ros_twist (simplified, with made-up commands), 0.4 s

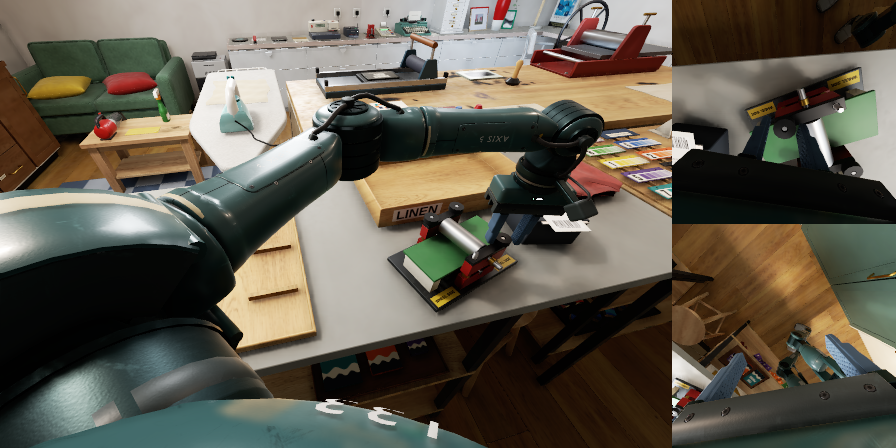R 319 -362 1094, -2 0 -100, -85 -53 2, 110. L 581 67 950, 1 0 -100, -61 80 0, 37. Base. Head 41 42. Camera 92 55 1320, 56 49 -67, 66 -75 0

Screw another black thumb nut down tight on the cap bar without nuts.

right_twist: {linear: {x: 0.000, y: 0.000, z: 0.000}, angular: {x: 0.00, y: 0.00, z: 0.00}}
right_gripper: {position: 0.110}
left_twist: {linear: {x: 0.001, y: -0.001, z: 0.001}, angular: {x: -0.01, y: -0.01, z: 1.97}}
left_gripper: {position: 0.037}
cmd_vel: {linear: {x: 0.000, y: 0.000}, angular: {z: 0.000}}
head: {pan: 0.00, tilt: 0.00}
